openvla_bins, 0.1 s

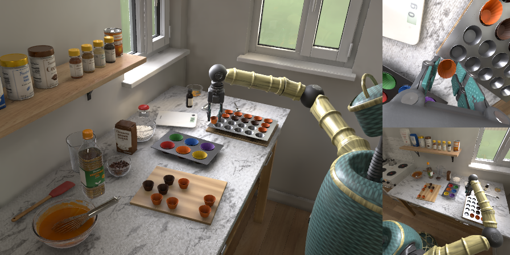R 117 -56 1809, -5 88 47, 99 8 -6, 38. Base. Camera 913, 4 -88 -48

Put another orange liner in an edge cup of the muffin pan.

138 121 143 128 126 127 84 128 128 128
